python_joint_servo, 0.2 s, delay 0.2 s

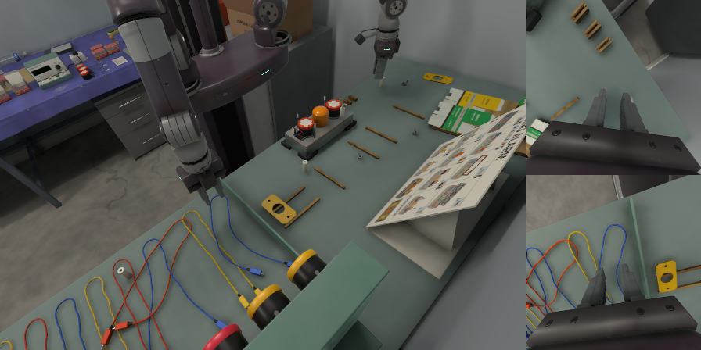R joints 22 18 36 101 0 25 -16, 377 -318 101, 0 0 -100, 10 99 0, 29. L joints 42 27 30 96 1 27 -3, 341 442 89, 0 -1 -100, -65 76 -1, 27. Torso joints 766. Base. Camera 805 -417 618, -56 34 -75, 64 76 -13
right.servo_j([0.388, 0.309, 0.631, 1.769, -0.002, 0.435, -0.285])
right.gripper.move(0.029)
left.servo_j([0.740, 0.475, 0.518, 1.677, 0.023, 0.476, -0.048])
left.gripper.move(0.027)
torso.move(0.766)
base.move(0.000, 0.000, 0.000)

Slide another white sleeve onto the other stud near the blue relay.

right.servo_j([0.388, 0.309, 0.631, 1.769, -0.004, 0.435, -0.283])
left.servo_j([0.847, 0.582, 0.485, 1.556, 0.001, 0.516, 0.013])
